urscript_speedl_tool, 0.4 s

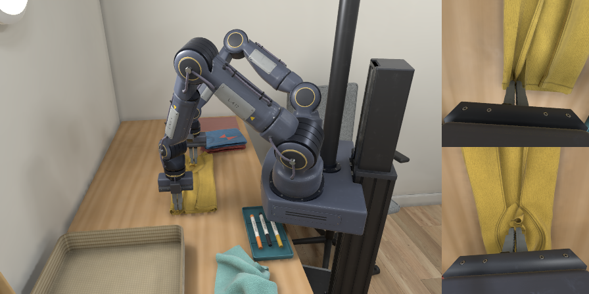R -126 658 1216, 0 100 0, -100 0 -9, 3. L -158 667 911, 0 100 0, 100 0 8, 3. Base. Camera 1473, -1 44 90, 100 2 0

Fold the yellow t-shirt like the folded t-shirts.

speedl(in_tool([0.001, -0.001, 0.007, 0.00, 0.00, 0.00]), a=5) # right
rq_move(253) # right
speedl(in_tool([0.000, 0.000, 0.002, 0.00, 0.00, 0.00]), a=5) # left
rq_move(255) # left
set_base([0.000, 0.000, 0.000])
